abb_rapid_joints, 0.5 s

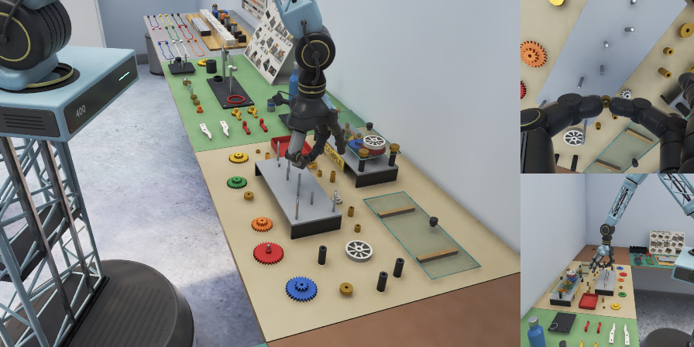R joints -5 38 5 117 -1 23 -49, 637 105 128, 3 5 -100, 51 86 6, 6, tips 0 -17 158, 30 95 176, 0 12 160, -30 95 176. Torso joints 559. Base. Camera 669 -787 666, -14 83 -54, 99 17 0
MoveAbsJ [-5.1,38.3,5.0,116.9,-1.4,22.7,-48.9], vmax, fine, tool0;
g_MoveTo 5.5;
Set_thumb [0.0,-16.9,157.9];
Set_index [30.3,95.2,175.8];
Set_middle [0.0,11.9,159.9];
Set_ring [-30.3,95.2,175.8];
Set_torso [559.5];
Set_base [0.0,0.0,0.0];

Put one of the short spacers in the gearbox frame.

MoveAbsJ [-14.0,38.7,-0.1,123.1,5.7,15.9,-31.9], vmax, fine, tool0;
g_MoveTo 0.0;
Set_thumb [0.0,-13.4,156.2];
Set_index [30.3,95.3,175.7];
Set_middle [0.0,6.9,157.5];
Set_ring [-30.3,95.3,175.7];
Set_base [0.3,0.0,0.0];
